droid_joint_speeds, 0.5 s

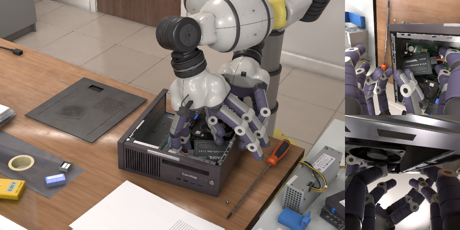R joints 85 -15 -107 63 28 -52 -6, 895 362 104, 79 35 -50, -43 90 -5, 39, tips 29 -33 234, 29 32 234, -29 32 234, -29 -32 234. L joints 81 5 -67 26 -132 105 -59, 941 355 84, -12 35 -93, 22 -90 -37, 202, tips 29 115 234, 29 -115 234, -29 -115 235, -29 115 234. Torso joints 590. Camera 1924 924 930, -67 -50 -55, -61 79 2

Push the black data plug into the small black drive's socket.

[0.00, 0.00, 0.00, 0.00, 0.00, 0.00, 0.00, 0.81, 0.000, 0.000, 0.000, 0.000, 0.000, 0.000, 0.000, 0.000, 0.000, 0.000, 0.000, 0.000, -0.01, 0.02, 0.00, 0.04, 0.00, -0.01, 0.02, 0.00, 0.000, 0.000, 0.000, 0.000, 0.000, 0.000, 0.000, 0.000, 0.000, 0.000, 0.000, 0.000, 0.000]
